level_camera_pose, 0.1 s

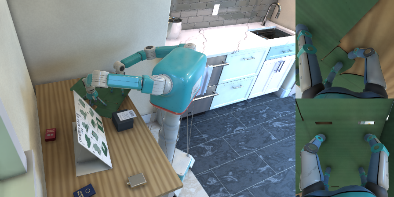R -153 1056 1439, 0 100 0, 46 0 -89, 118, tips 0 -66 123, 66 0 123, 0 66 123, -66 0 123. L -325 1066 1268, 6 99 16, -28 17 -94, 22, tips 0 19 112, 95 0 110, 0 -17 111, -97 0 108. Base. Camera 1870, 4 62 79, 100 -7 0
R462764610500600500546500411118t500500500i500500500m500500500r500500500 L419766567506599516472517406022t500500500i500500500m500500500r500500500 B500500500

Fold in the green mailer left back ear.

R462766610500600500546500411118i497500501r498500499 L419764569507598516471517406020t500498500i502500499
